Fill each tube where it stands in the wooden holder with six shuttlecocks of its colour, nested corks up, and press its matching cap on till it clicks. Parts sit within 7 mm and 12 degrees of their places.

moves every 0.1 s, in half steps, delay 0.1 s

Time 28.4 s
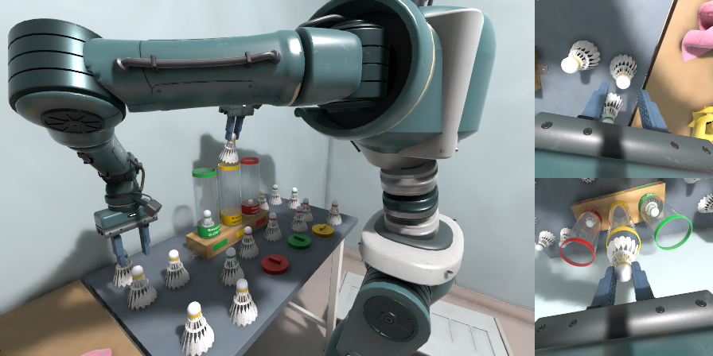C517 R470528451476595518439500421024e544487483 L422588373500600500439500420044e451496313

R501524494 L498550503
R510512492 L499544502500500500477
R511510493 L501530498
R504518498 L502518501
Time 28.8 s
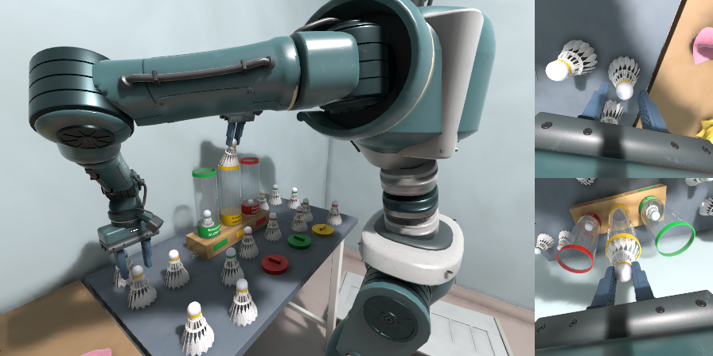C517 R471532450476595518439500421024e544489483 L422598373500600500439500420039e450500318

R492530505494500491500
R484540511485500482500
R477552514481500474500
R478566513480500471500 L499498497
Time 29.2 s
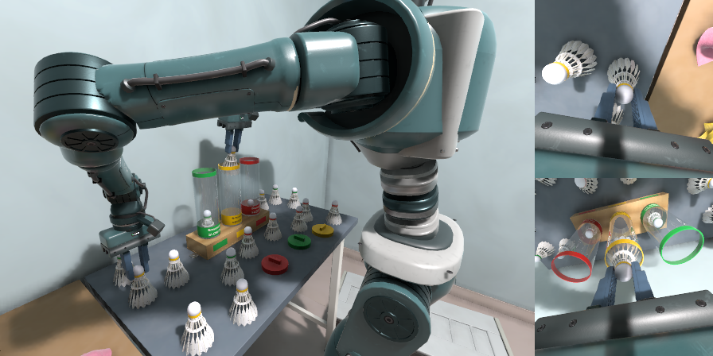C517 R469539451485598511439500421024e542492482 L422599374500600500439500420024e450501318

R485580510485500479500 L501486498500500500496
R491588506490500489500 L504470498
R496586502 L509448501
R497578501 L512428503
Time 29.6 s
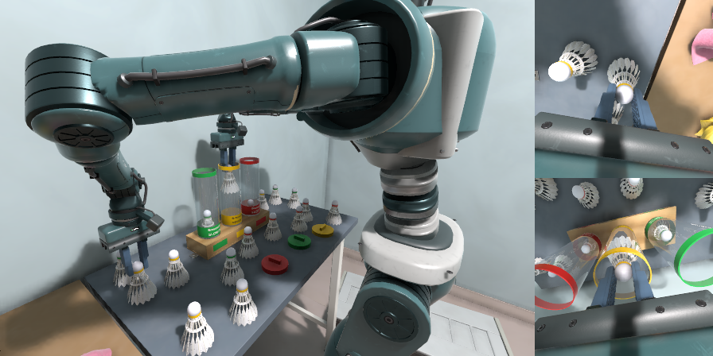C517 R466558453499600500439500421024e538501476 L423595373500600500439500420024e451500317

R500552500 L516412508
R500526500500500500507 L521402512e505458477
R500504500 L526400523e506458487
R500486500 L531402530e501466498
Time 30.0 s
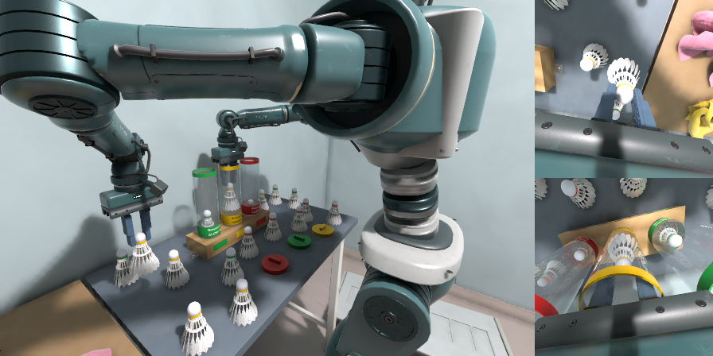C517 R466567453499600500439500421031e538506474 L426575375499600500439500421024e452492311

R500454500 L531406537500500500500e500470504
R499424502 L531410545502500501500e498468511
R500406500 L536416552503500502500e495468523
R506406501500500500513 L538420558504500505500e495468527
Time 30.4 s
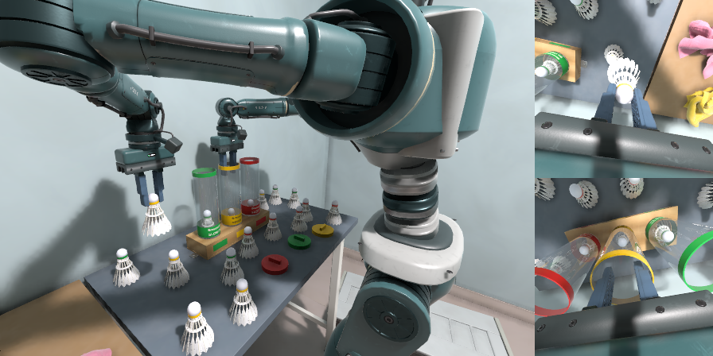C517 R466555453499600500439500421031e538502475 L433554384499600501439500421024e452485311

R529436506 L539424563506500506500e494468536
R555472510 L540428569506500506500e495466544
R576498513 L542434574506500509500
R590512517 L543440580506500509500
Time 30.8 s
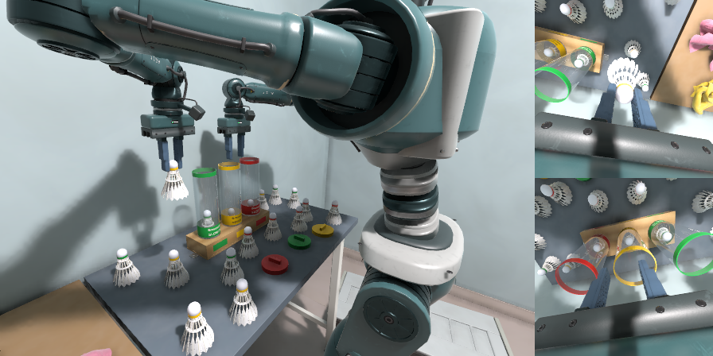C517 R474544454498600501439499421044e542496481 L442538398494600505439500421024e451477319

R596530516499500497500 L545446581506500509500
R597546514 L545450583508500510500
R592558514 L545456588508500510500e508466575
R587566515498500499500 L547464589508500510500e514466581
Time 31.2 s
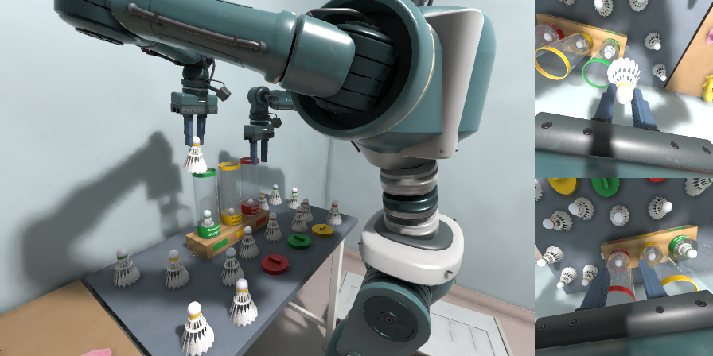C517 R494551458499600501439500421044e558500492 L452526416487599510439500421024e450471334

R581572514 L547474592508500510500
R577576512497500498500 L549484593508500510500
R573578511 L548496590508500510500
R570580512 L546508582508500507500
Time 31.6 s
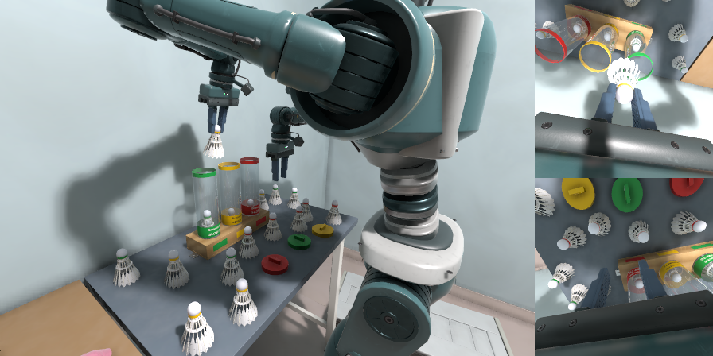C517 R512567461500600500439499421044e575507498 L463521436480597515439500420024e454465353

R567574510 L538518565
R562566509 L528524547503500502500
R551550508 L515526525
R538534507 L505524508
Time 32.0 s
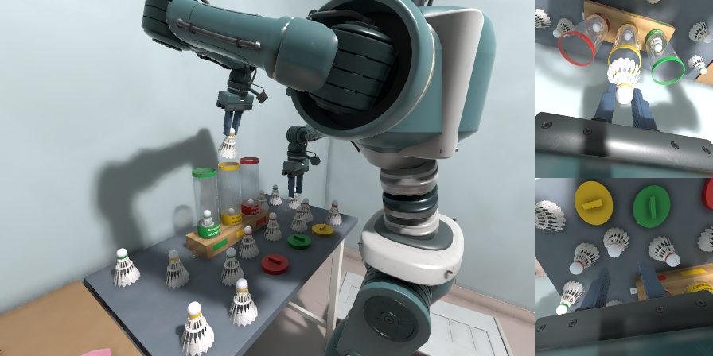C517 R526583463500600500439500420044e589512500 L470525449477596518440500420024e459466367

R521518503
L498504499
hold
hold
R496524502 L499516497
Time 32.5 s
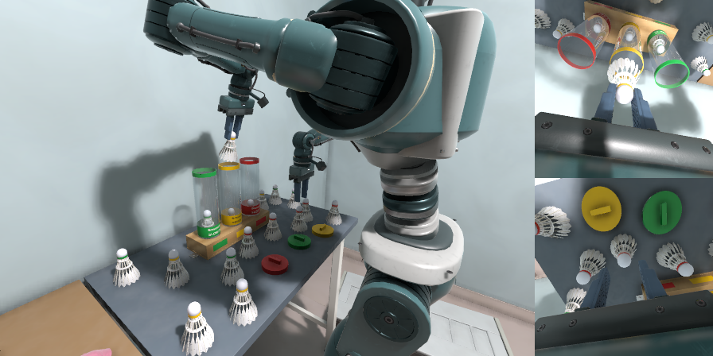C517 R530586464500600500439500420044e594514500 L470528450477596518440501420024e459467368

R494548506 L501530494
R495554504 L505528491
R497544501500500500478 L510514492e501494498
R501530498 L509512494e502496501
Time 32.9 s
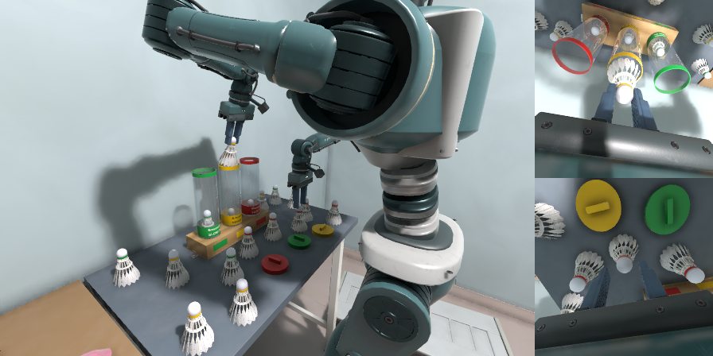C517 R530594465500600500439500420044e592517498 L471532449477596518440501420024e458469368

R501518498 L504516498498502499500
L492530505492500490500
R499504502 L485540510485500482500
L480556514481500474500
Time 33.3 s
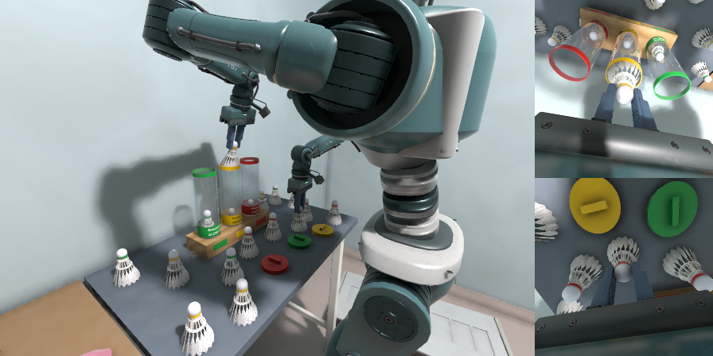C517 R530599465500600500439500420024e592519498 L471536448480597516439500420024e458471369

R499500502500500500496 L480568514479500473500
R498494503 L485582510485500479500
R495486504 L491590506491500488500
R492472505 L495588501
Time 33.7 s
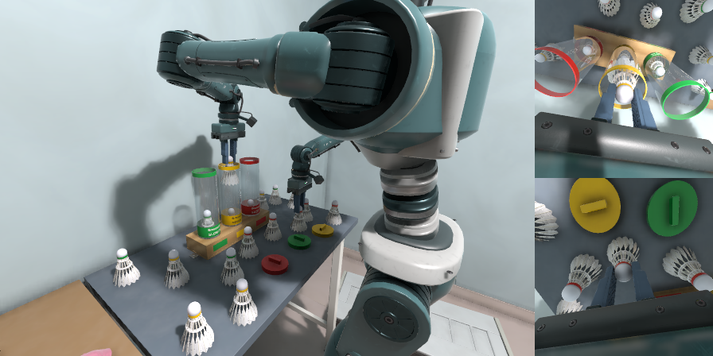C517 R529598465500600500440500420024e592519498 L468551451498600502439500420024e460483376

R489462507 L498578499
R486452508 L500552500
R483446509 L500526500500500500510
R486444508 L500504500500500500507
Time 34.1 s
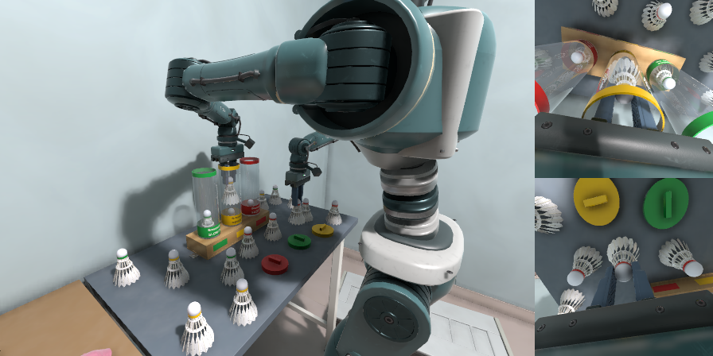C517 R527590466500600500439500420024e591515499 L467567451500600501439500420024e461492378

R486442508 L500486500
R489442507 L500454500
R489444507 L500424500
R490444505 L500404500
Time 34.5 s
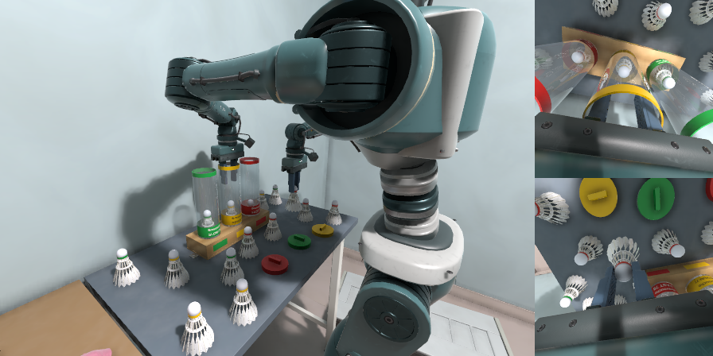C517 R524577468500600500439500420024e590510500 L467564451500600501439500420034e460490378

R488442504 L500404496500500500510
R488444504502500501500 L501436475
R488444504503500502500 L499472448e477474453
R487442502504500505500 L496498425e469482432
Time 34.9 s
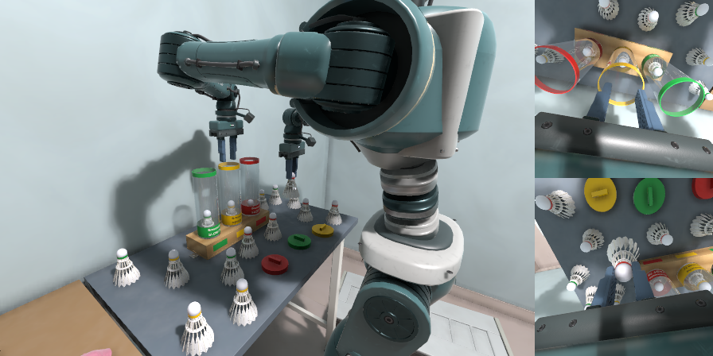C517 R521565469499600500439500420024e589505501 L467546449500600501439500420040e459481374

R487442502506500506500 L497512409
R487444502506500506500 L496524402498500499500
R486442501506500506500 L497530400
R481444500505500508500 L496536399
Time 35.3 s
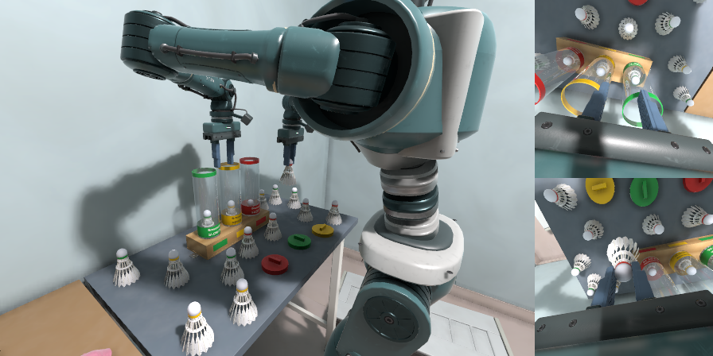C517 R519552469495600504439500420024e587500502 L466547430500600501439500420044e452479357

R478444501506500509500 L497540400
R476446502506500509500 L497544400
R471448501506500509500 L496544402e497514412
R464452502508500510500 L496546402e503514413
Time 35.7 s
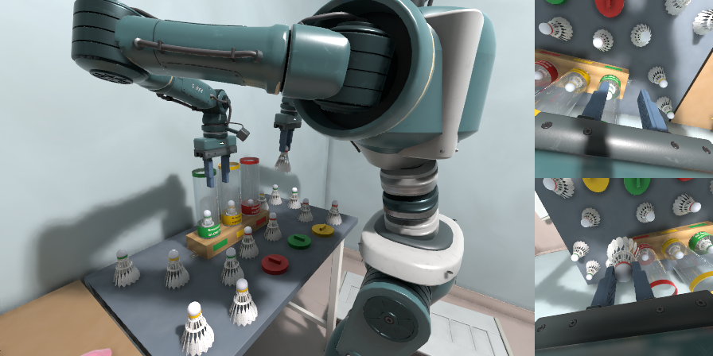C517 R514539469489599508439500420024e584495502 L466556408500600501439500420044e448482337

R460454501508500510500 L497546405
R454462503508500510500 L498548403
R449468504506500509500 L497548405497502501500
R445476506505500508500 L497550405
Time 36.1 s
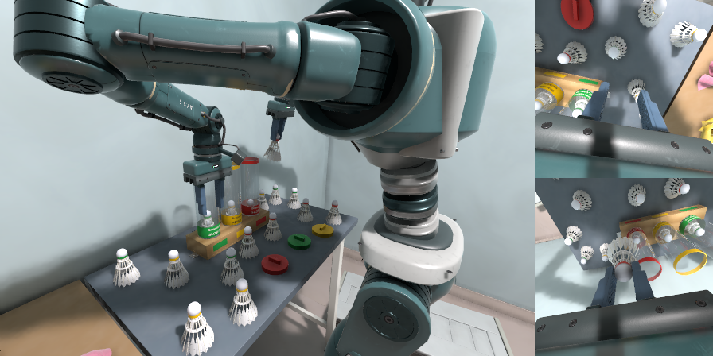C517 R505529470482597514439500420024e577491501 L465566387500600501440501420044e450486317

R442482507505500508500 L495548404
R443488505504500505500 L496548402
R446494505502500504500 L497548405
R455498505 L498546410
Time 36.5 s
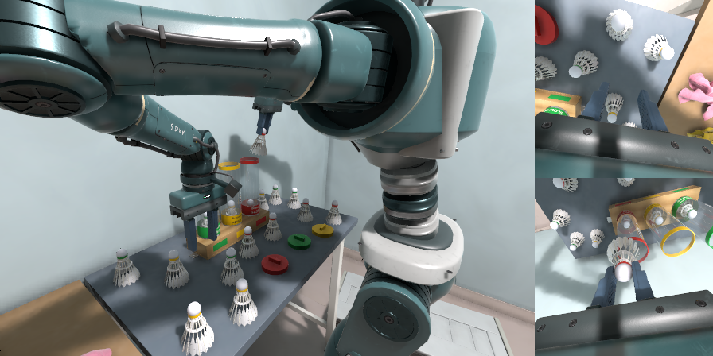C517 R493525471478596517439500420024e568489498 L464576366500600500439500421044e458491297

R466500505 L499540417
R482510503 L498530433
R495518501 L497520451
R500514500 L497510475
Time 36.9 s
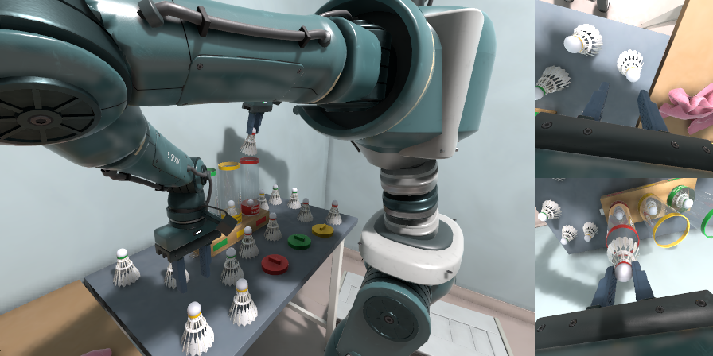C517 R485526472477596517439500420024e563489496 L464585348500600500439500421044e469494282

L500504493
hold
hold
R500516500 L502522501
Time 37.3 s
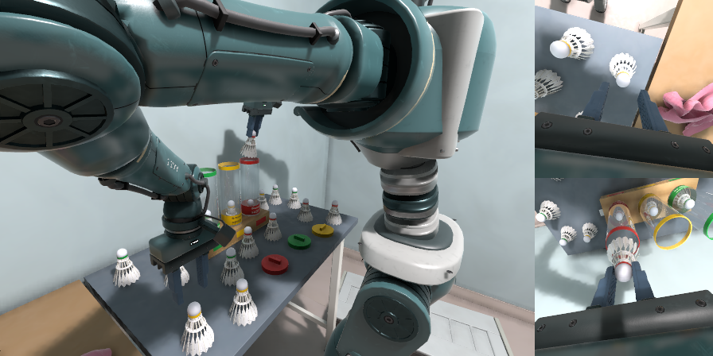C517 R485528472477596517439500420024e563490496 L463587345500600500439500421044e471494280

R501528498 L502546501498498499500
R506524494 L502552501
R512514491 L499544502501500498477e485516521
R510512495 L500530500
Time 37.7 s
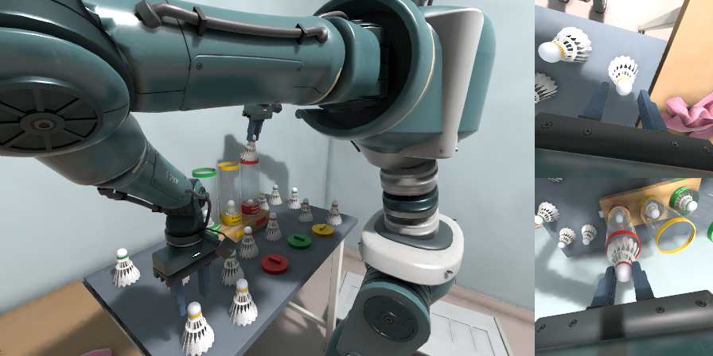C517 R486532471477596517439500421024e564492496 L464594345500600499440499420044e467495284

R503516499499500497500 L501518498
R492528505493500489500 L500508500
R483540509484500481500
R478554513481500474500
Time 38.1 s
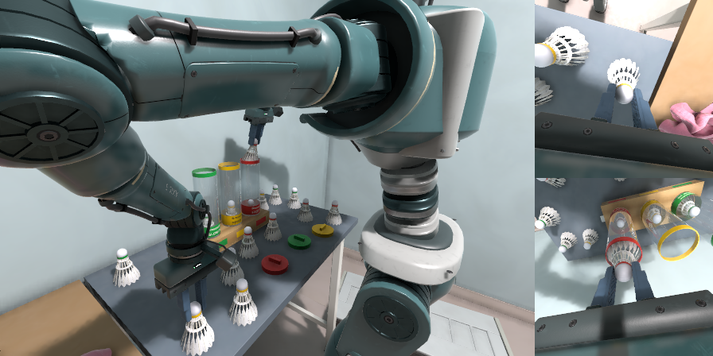C517 R487536471480597515439500420024e563493496 L464599345501600500439500420024e466497286

R479566515481500474500 L500500500500500500496
R484580511486500480500 L499490502
R491590506491500488500 L500476504
R496588502 L502458515
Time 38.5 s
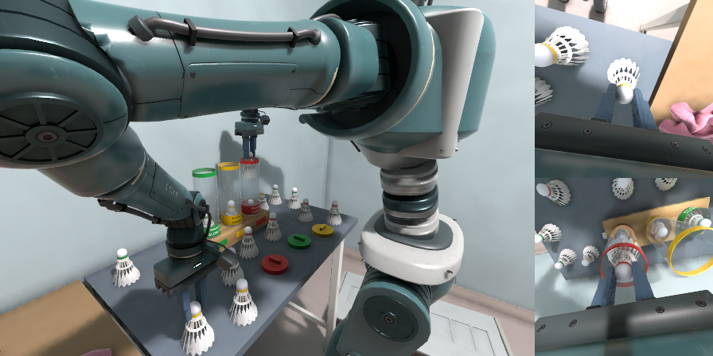C517 R483550474499600501439500420024e556499491 L464598345501600500439500420024e466497286

R499578502 L501444529
R499552502 L503434542
R500526500500500500510 L505430550
R500504500500500500507 L504430556
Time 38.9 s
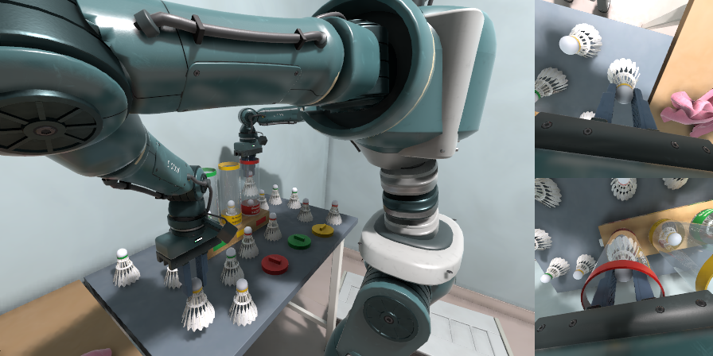C517 R482567474501600500439500420024e555507489 L464586351501600500439500420024e466495285

R500486500 L503432560501500503500
R500452500 L504434563502500504500
R500424500 L504434563504498505500
R502406501e500476504 L505436566504500505500e470478550
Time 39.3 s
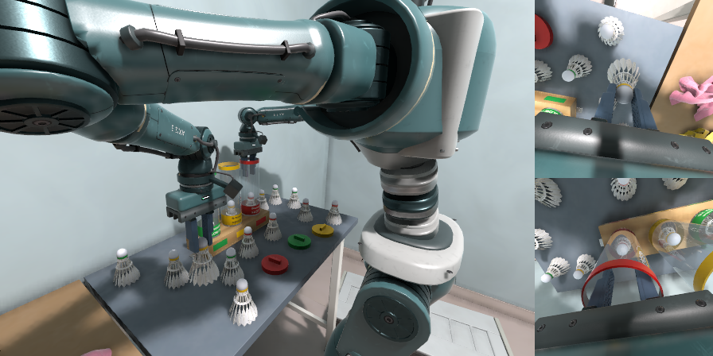C517 R482563474501600499439500420031e555505490 L465571364499600500439500420024e461493292

R504406500500500500513e500454507 L504438568504500505500e469474556
R525438501 L503440569504500505500e471472560
R549472504 L504440568504500505500
R572502504 L506442571504500505500
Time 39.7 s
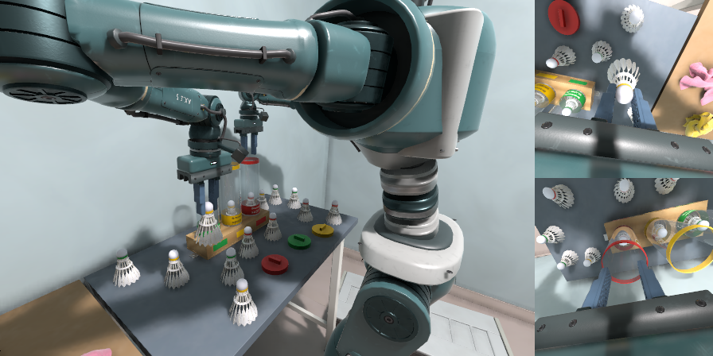C517 R484545474500600500440500420044e556496492 L466557378495600503440499420024e454488304

R584518504 L505444573506500506500
R588530504 L505444573506500506500
R591538504 L503446572506500506500
R591544504 L503448576506500506500
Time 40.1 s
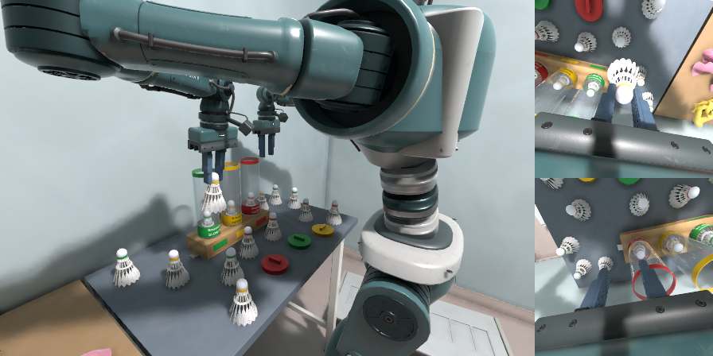C517 R501548475500600500439500420044e572498499 L467545394491599506440500420024e450482318

R590548505 L505450578506500506500
R588550504 L505452578505500508500
R587550503 L504454579505500508500e507468574
R584550504 L504458582508500507500e512466573
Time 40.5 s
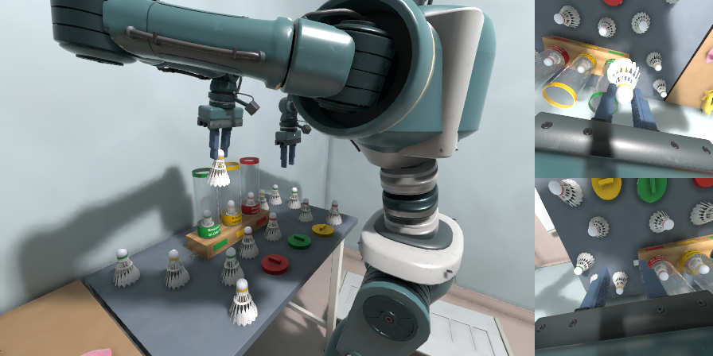C517 R521558476500600500439500420044e591502502 L468534411486599510440500420024e449476334

R584550504 L506462583508500507500e513476571
R584552504499500502500 L505468585505500508500e516484575
R584554504 L504476586505500508500e520486575
R584554504 L505486585506500506500
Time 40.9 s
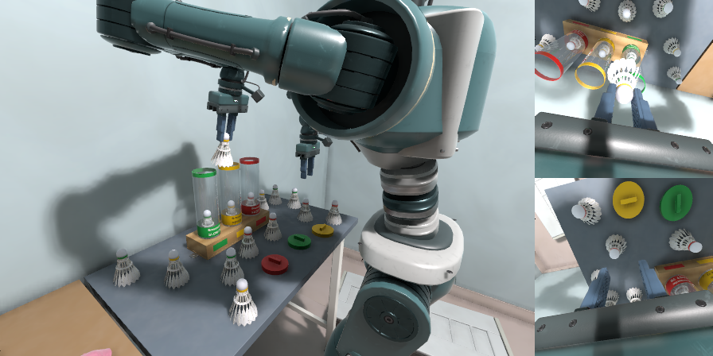C517 R540569477500600501440500420044e610503501 L469525429481597514440500420024e452471351

R582552503498500499500 L505496580506500506500
R578548503 L505508566
R571544503 L503516549
R557534502 L501522526
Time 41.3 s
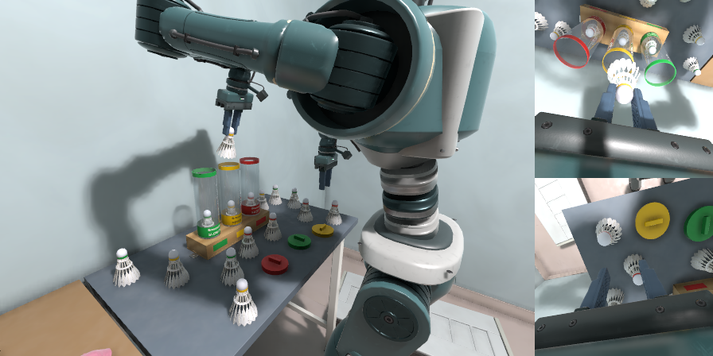C517 R558581478500600500440500420044e626501496 L470524446477596517440500420024e457470366

R541522501 L499522506
R522510502 L498514499
hold
hold
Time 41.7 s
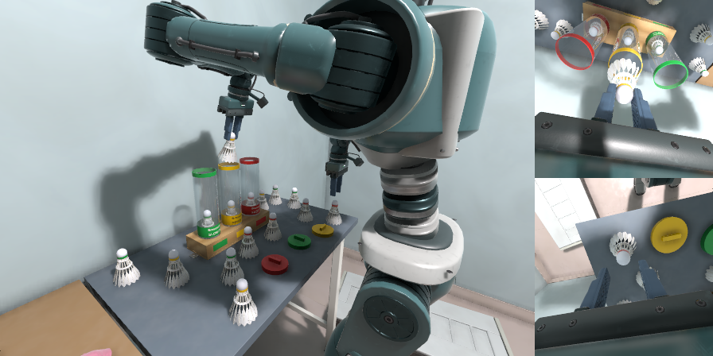C517 R568586479500600500440500420044e633499493 L470528449477596517440500420024e458472369

R498500499
hold
hold
R500500500
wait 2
R500524500 L501514498
R502546501499502502500 L504524498
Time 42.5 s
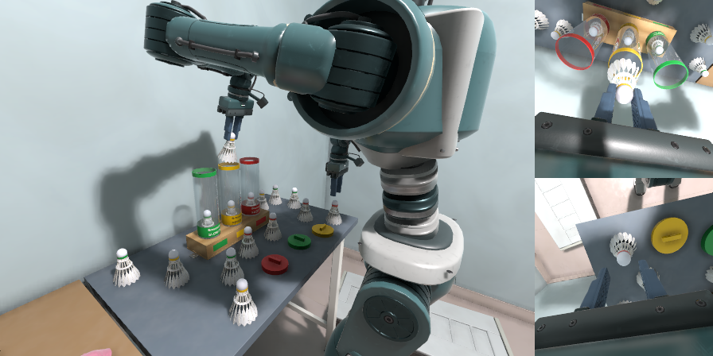C517 R568586479500600500440500420044e633499493 L470528449477596517440500420024e458472369

R501552503 L508522495
R500544500500500500477 L511514493
R501532498 L509514494
R500518500 L502518497497500498500
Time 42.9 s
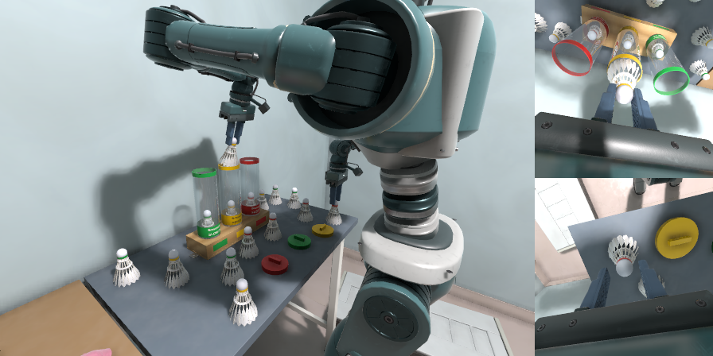C517 R568597479500600500439500420041e630503494 L472532448477596517440500420024e457474369

L492528505491500488500
R500502500 L487540511486500480500
L482556515482502475500
R499498502500500500496 L480568514481502474500
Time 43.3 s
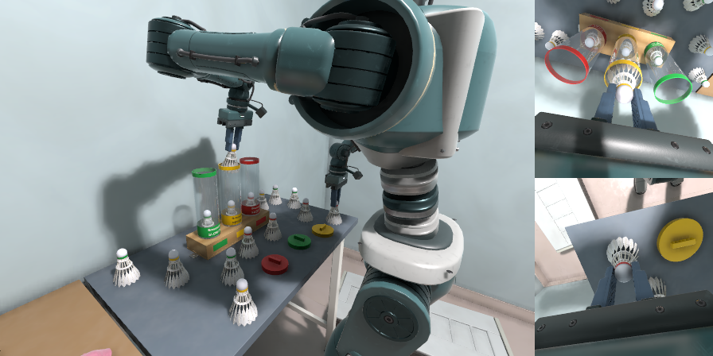C517 R568599479500600500440500420024e629504494 L471539449485598511440500420024e457478371

R495490504 L485580510485500479500
R491476506 L490588505491500488500
R481456507 L495588501496500495500
R472440508 L497580501
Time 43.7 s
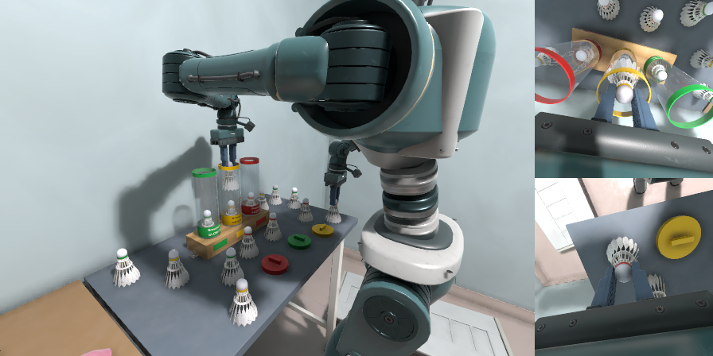C517 R567596480500600500440500420024e630503494 L467556451501600500439500420024e460490377

R459428506 L499554502
R450422502 L500526500500500500510
R443420498502500501500 L500504500500500500507
R441422497503500502500 L500486500
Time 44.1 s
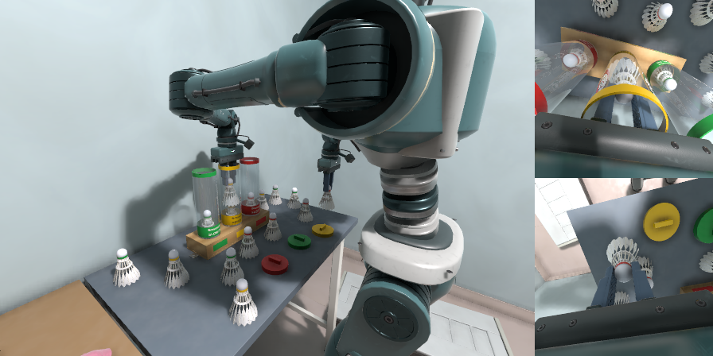C517 R558581481500600500439500420024e627501496 L467568451502600499440500420029e461497378

R438424495504500505500e454492519 L500452500
R436426494506500506500 L500424500
R433426495506500506500 L500406500
R431428494505500508500 L503406495500500500513
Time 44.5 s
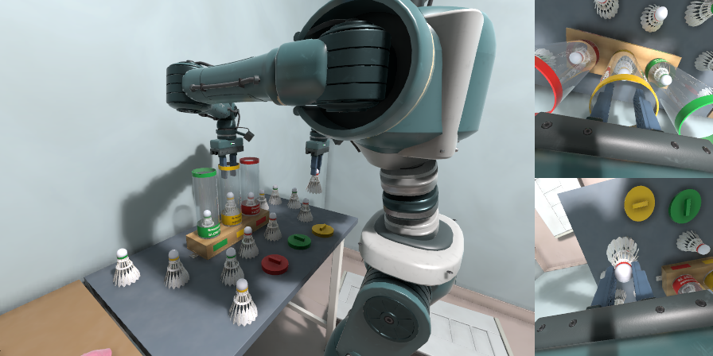C517 R545564480496600503439500421024e618500499 L467559451501600499439500420031e460492378

R430432493506500509500 L515436479
R428434492506500509500 L525472459
R426434491506500509500 L532500442e475488452
R424434491506500509500 L538516434500500500500e476490451
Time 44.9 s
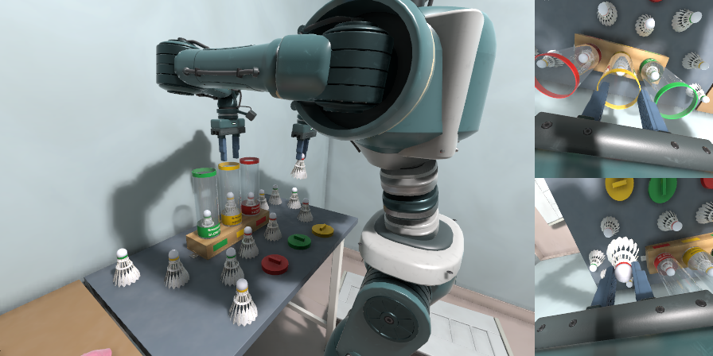C517 R529548478490599507439500421024e603498502 L470545447501600499439500420044e458485373

R422438490506500509500 L537542436e479508454
R420440489506500509500 L532564442500500500500
R416444489508500510500 L525578454
R414450488508500510500 L520586463502500501500
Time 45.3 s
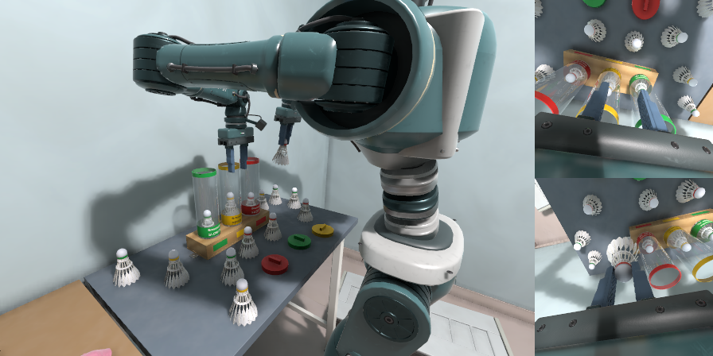C517 R512534475484598511439499421024e586494502 L478553433500600500439500420044e453486363

R414458488508500510500 L516592470
R417468490506500509500 L514592473
R430486493 L513586478499502502500
R445500495502500504500 L512578479
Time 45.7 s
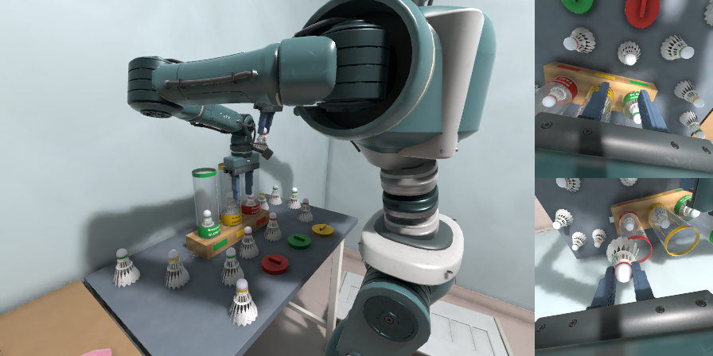C517 R493525473478596517439500421024e569489498 L482572426500600500440500420044e452496360

R469512498 L510560483500500500500
R489520498 L508542484
L506522490
R503506499
